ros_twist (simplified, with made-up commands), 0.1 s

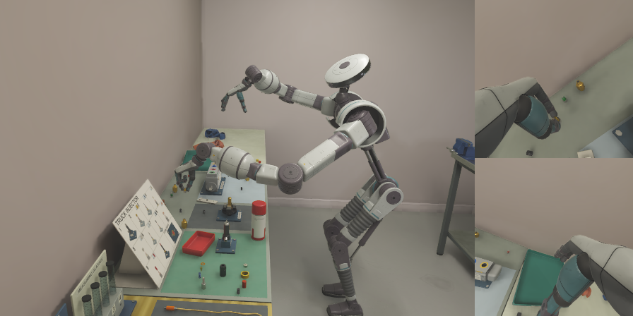R 744 -250 407, 0 0 -100, 97 -23 0, 119, tips 21 -14 152, 30 130 154, 6 130 155. L 963 272 78, 3 0 -100, -100 8 -3, 0, tips 21 -45 153, 24 -72 155, 9 -56 79. Base. Camera 589 2071 834, 5 -95 -31, -100 -6 2

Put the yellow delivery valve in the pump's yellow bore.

right_twist: {linear: {x: 0.000, y: 0.000, z: 0.000}, angular: {x: 0.00, y: 0.00, z: 0.00}}
right_gripper: {position: 0.119}
right_thumb: {thumb_x: 0.000, thumb_y: 0.000, thumb_z: 0.000}
right_index: {index_x: 0.000, index_y: 0.000, index_z: 0.000}
right_middle: {middle_x: 0.000, middle_y: 0.000, middle_z: 0.000}
left_twist: {linear: {x: -0.082, y: -0.193, z: 0.110}, angular: {x: -0.02, y: 0.01, z: -0.23}}
left_gripper: {position: 0.000}
left_thumb: {thumb_x: 0.000, thumb_y: 0.000, thumb_z: 0.000}
left_index: {index_x: 0.000, index_y: 0.000, index_z: 0.000}
left_middle: {middle_x: 0.000, middle_y: 0.000, middle_z: 0.000}
cmd_vel: {linear: {x: 0.000, y: 0.000}, angular: {z: 0.00}}
